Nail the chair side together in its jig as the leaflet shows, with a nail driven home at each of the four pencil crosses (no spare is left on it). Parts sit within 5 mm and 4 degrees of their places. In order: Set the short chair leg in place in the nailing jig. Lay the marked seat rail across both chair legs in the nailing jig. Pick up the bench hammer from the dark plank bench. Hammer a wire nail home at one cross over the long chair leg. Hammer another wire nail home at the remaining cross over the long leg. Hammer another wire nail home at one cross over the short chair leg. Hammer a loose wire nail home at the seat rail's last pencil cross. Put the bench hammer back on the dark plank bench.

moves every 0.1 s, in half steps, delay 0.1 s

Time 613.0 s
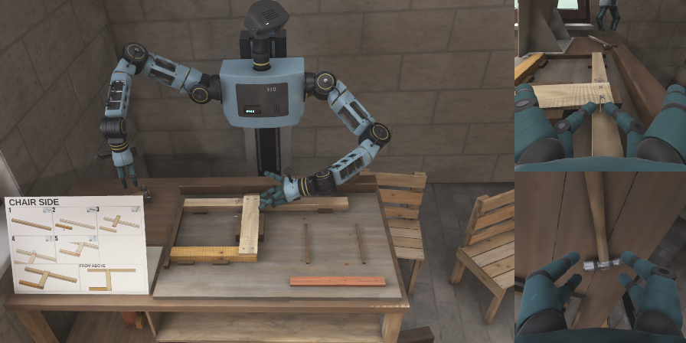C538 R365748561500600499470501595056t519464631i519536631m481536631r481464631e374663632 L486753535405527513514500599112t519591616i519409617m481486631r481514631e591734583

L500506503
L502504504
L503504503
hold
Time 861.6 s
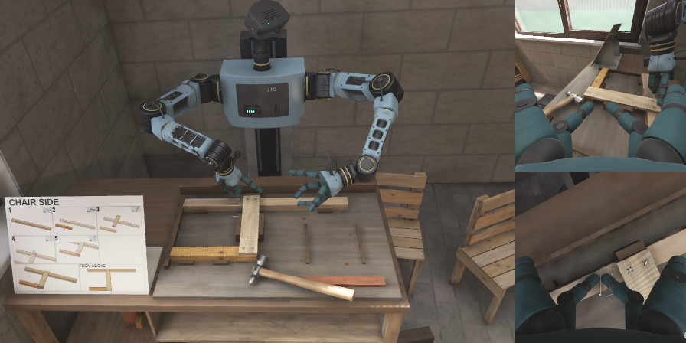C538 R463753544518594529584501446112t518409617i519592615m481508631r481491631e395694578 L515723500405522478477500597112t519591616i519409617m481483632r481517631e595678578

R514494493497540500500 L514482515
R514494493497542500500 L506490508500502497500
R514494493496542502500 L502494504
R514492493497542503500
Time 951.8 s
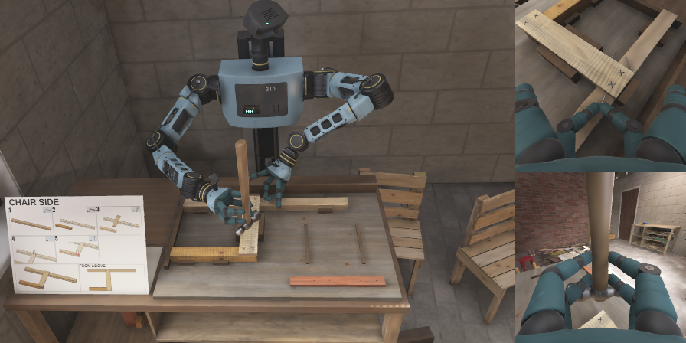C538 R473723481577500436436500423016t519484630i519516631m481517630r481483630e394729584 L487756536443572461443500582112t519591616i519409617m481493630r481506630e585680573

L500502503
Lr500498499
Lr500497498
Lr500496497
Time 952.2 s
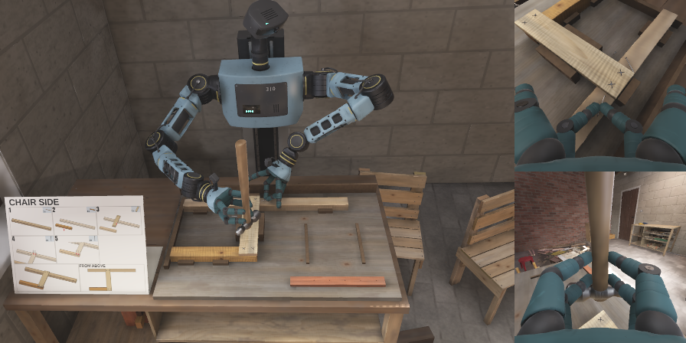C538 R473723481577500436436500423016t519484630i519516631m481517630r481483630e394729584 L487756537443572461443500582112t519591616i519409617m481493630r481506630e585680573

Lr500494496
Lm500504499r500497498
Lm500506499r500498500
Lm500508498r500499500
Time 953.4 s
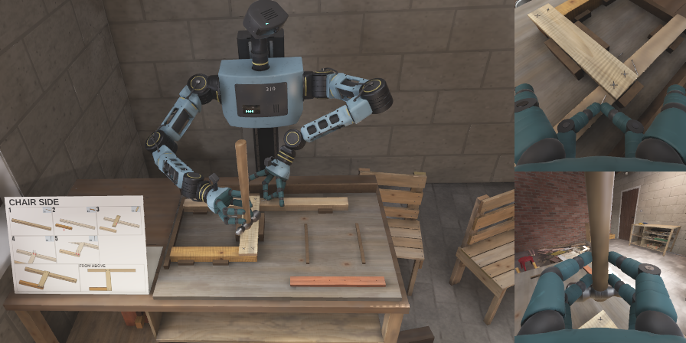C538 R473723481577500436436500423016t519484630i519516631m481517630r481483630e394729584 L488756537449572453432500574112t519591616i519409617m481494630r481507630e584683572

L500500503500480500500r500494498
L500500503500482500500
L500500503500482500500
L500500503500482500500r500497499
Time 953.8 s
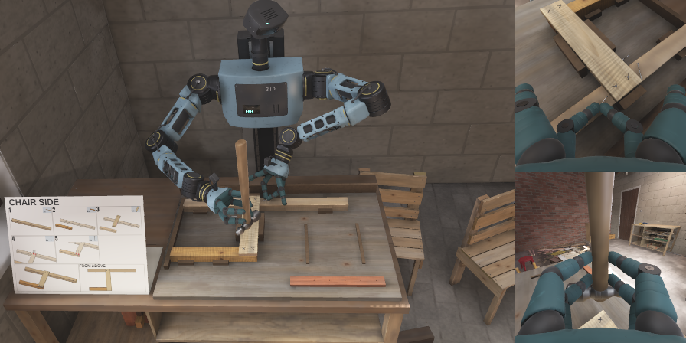C538 R473723481577500436436500423016t519484630i519516631m481517630r481483630e394729584 L488756537455572447423500564112t519591616i519409617m481493630r481506630e582685570

L502500504500482500500r500498499
L502500504500482500500r500499499
L502500504498480499500
L500500503498480499500m500504499
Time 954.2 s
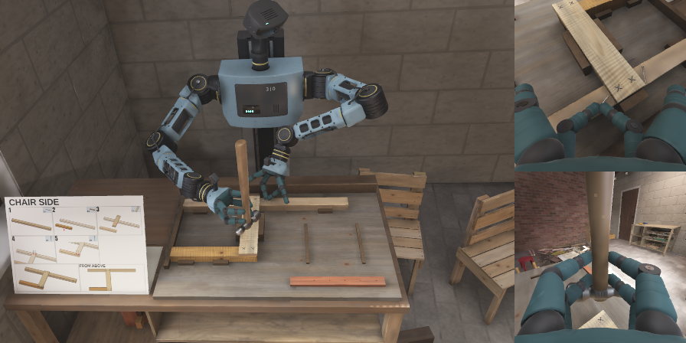C538 R473723481577500436436500423016t519484630i519516631m481517630r481483630e394729584 L488756537462572442417500555112t519591616i519409617m481493630r481507630e580686568

L500500503500482500500m500506498
L500500503499482502500
L500500503499482502500m500507498
L500500503500482500500m500503499
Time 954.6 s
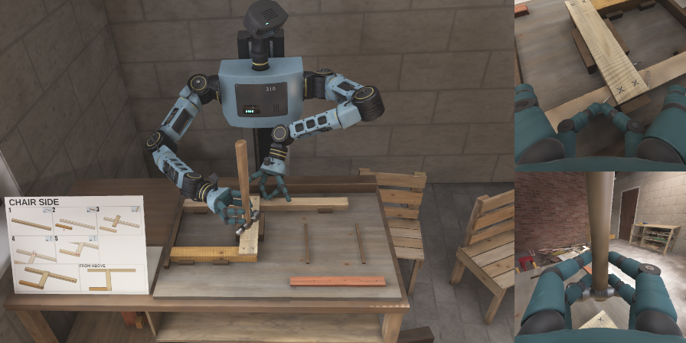C538 R473723481577500436436500423016t519484630i519516631m481517630r481483630e394729584 L488756537469572438411500545112t519591616i519409617m481494630r481507629e576687567

L500500503500482500500m500502499
L500500503500482500500m500501499e474498491
L500500503500480500500
L500500503500480500500m500502499
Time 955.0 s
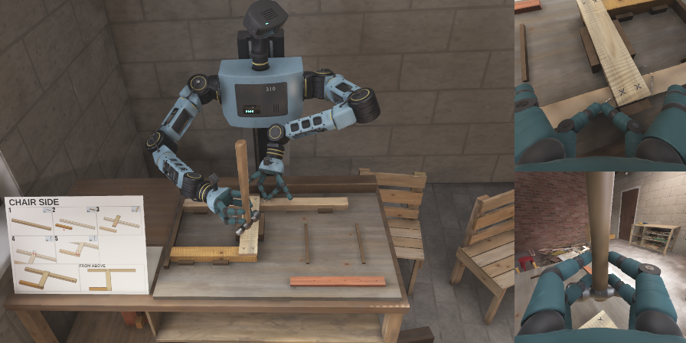C538 R473723481577500436436500423016t519484630i519516631m481517630r481483630e394729584 L489756536475572435407500536112t519591616i519409617m481494630r481507630e573688565

L502500504500482500500m500502499
L503500503500482500500m500503499
L502500501500482500500m500504499
L502500501498482499500m500502499r500497499
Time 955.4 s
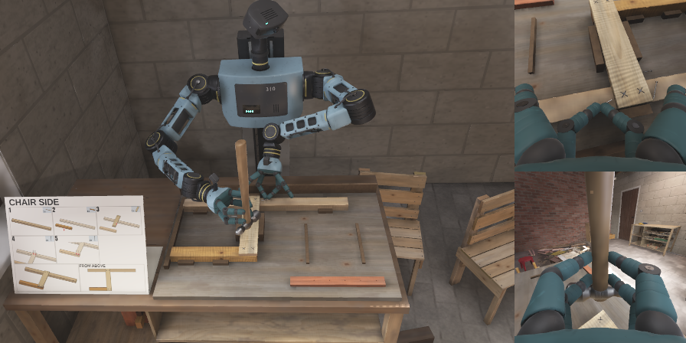C538 R473723481577500436436500423016t519484630i519516631m481517630r481483630e394729584 L489756537483572433403500525112t519591616i519409617m481494629r481507630e569688564

L502500501498484499500
L502500501500486500500
Lr500496499
Lr500496499
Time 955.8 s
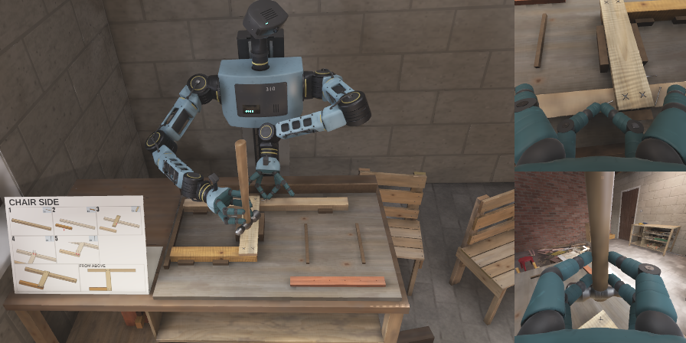C538 R473723481577500436436500423016t519484630i519516631m481517630r481483630e394729584 L489756536490572432401500515112t519591616i519409617m481494629r481507629e565689563

Lr500497500
Lr500495499
Lr500493498
Lr500492497
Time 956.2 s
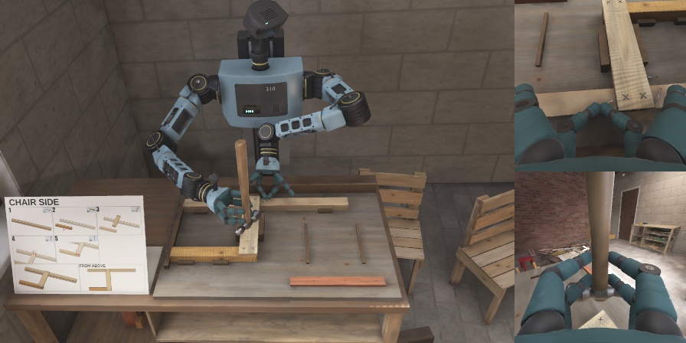C538 R473723481577500436436500423016t519484630i519516631m481517630r481483630e394729584 L489756536490572432401500515112t519591616i519409617m481493630r481506630e565689563

L502500501498506499500m500502499r500491496
L502500501498514499500r500495497
L502498501500522500500r500498499
L502498501499526502500r500499499
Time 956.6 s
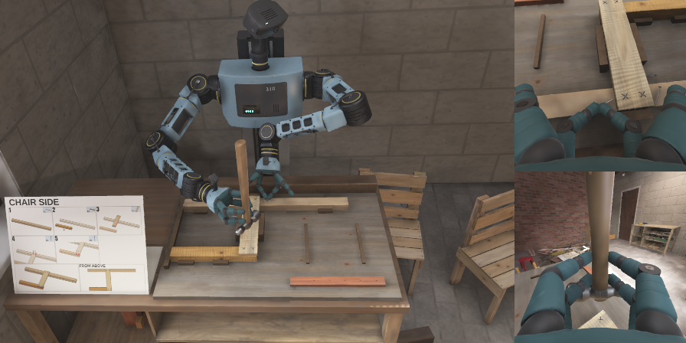C538 R473723481577500436436500423016t519484630i519516631m481517630r481483630e394729584 L489756536487572432402501520112t519591616i519409617m481492630r481505629e566688563

L500498500499530502500r500499499
L499498502500530500500r500499499
L499498502500530500500
L500498503500530500500
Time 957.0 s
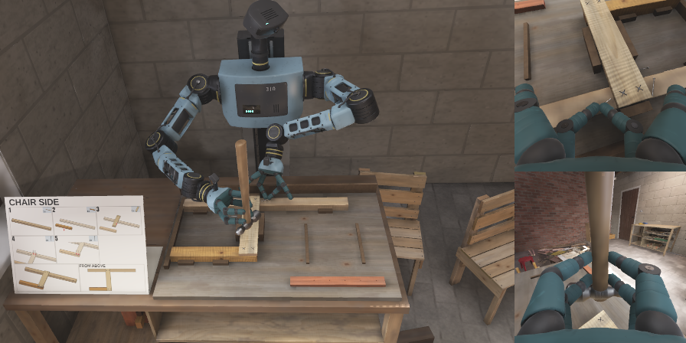C538 R473723481577500436436500423016t519484630i519516631m481517630r481483630e394729584 L488756536474572436408500539112t519591616i519409617m481493630r481506630e574687565

L500498503500530500500
L502498501500530500500
L500498500499530502500e528490516
L500498500499530502500
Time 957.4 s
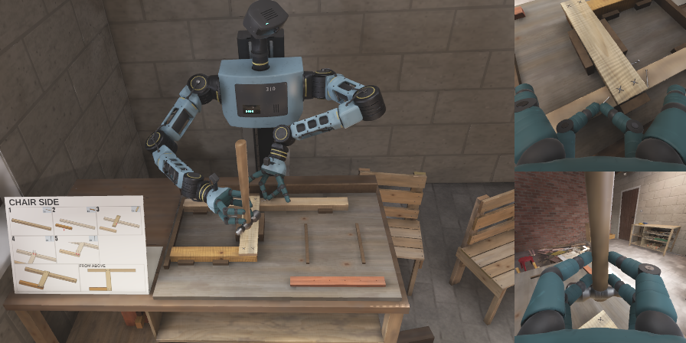C538 R473723481577500436436500423016t519484630i519516631m481517630r481483630e394729584 L488756536464572441415500553112t519591616i519409617m481493630r481507630e578687568

L499498502500530500500
L500498503500530500500
L500498503500526500500
L502498501500522500500
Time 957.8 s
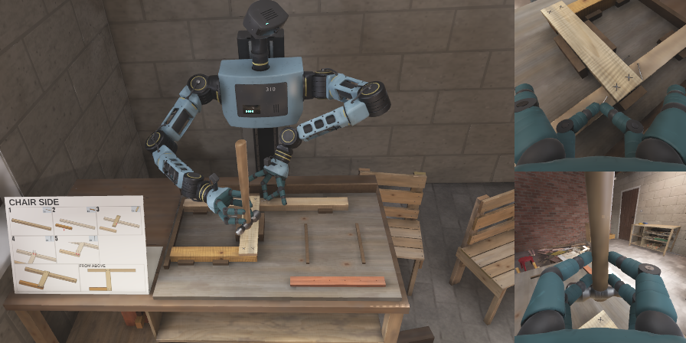C538 R473723481577500436436500423016t519484630i519516631m481517630r481483630e394729584 L488756536452572450428501569112t519591616i519409617m481493630r481507630e584685571

hold
hold
L499500502500502500500
hold
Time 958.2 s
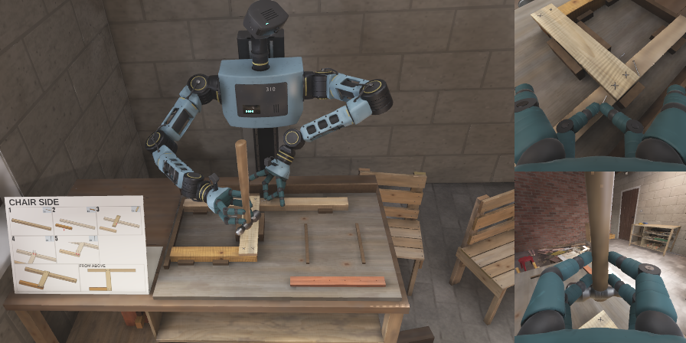C538 R473723481577500436436500423016t519484630i519516631m481517630r481483630e394729584 L488756536449572453432500573112t519591616i519409617m481493630r481507630e585684572

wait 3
L500500503
L500502503
hold
L500502503m500503499
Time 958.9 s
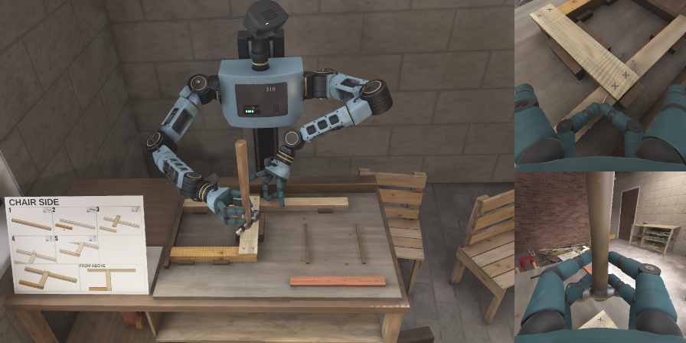C538 R473723481577500436436500423016t519484630i519516631m481517630r481483630e394729584 L488756536449572453432500574112t519591616i519409617m481493630r481506629e584684572

Lm500506499r500497499
Lm500508498r500495499
Lm500510497r500494499
Lm500511496r500497499
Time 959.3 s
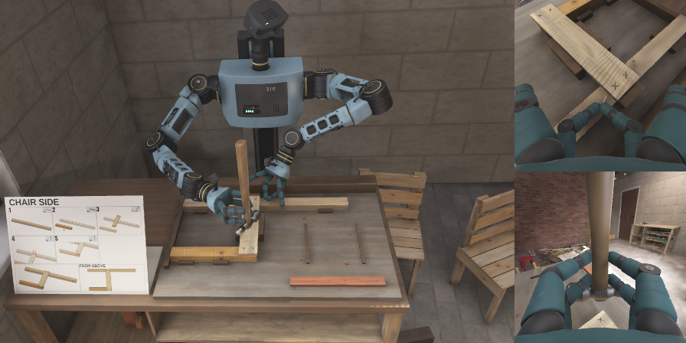C538 R473723481577500436436500423016t519484630i519516631m481517630r481483630e394729584 L488756536449572453432501574112t519591616i519409617m481494630r481507630e584684572

Lm500508497r500497498
Lm500503498
L500502503m500501499r500497499
L499500504r500497499
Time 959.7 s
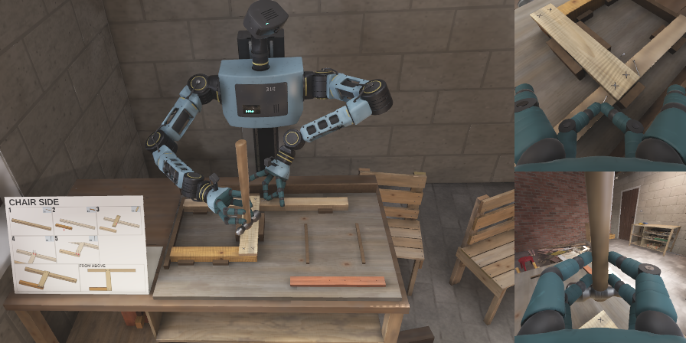C538 R473723481577500436436500423016t519484630i519516631m481517630r481483630e394729584 L488756536449572453432501574112t519591616i519409617m481495630r481507630e584684572

L500496503m500501499
L500494503
L500492503
hold
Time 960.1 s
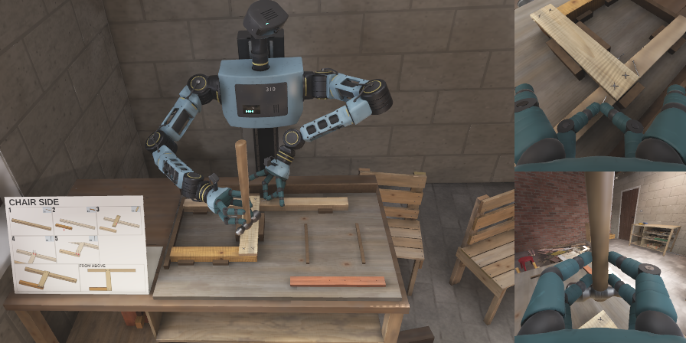C538 R473723481577500436436500423016t519484630i519516631m481517630r481483630e394729584 L488755536449572453432500574112t519591616i519409617m481493630r481507630e584684572

hold
Lr500498499
L502498501
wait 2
L500498503504498495500
L499496502509494492500
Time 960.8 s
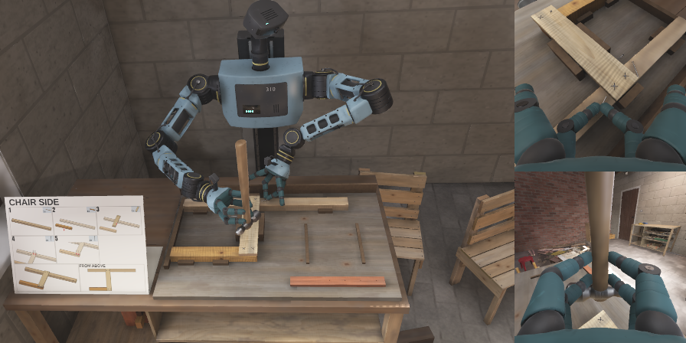C538 R473723481577500436436500423016t519484630i519516631m481517630r481483630e394729584 L488755536449572453432500574112t519591616i519409617m481493630r481507630e584683572

L497494503513492488500
L496494502517490483500
L497494503518488482500
L497494500518488482500e454464492
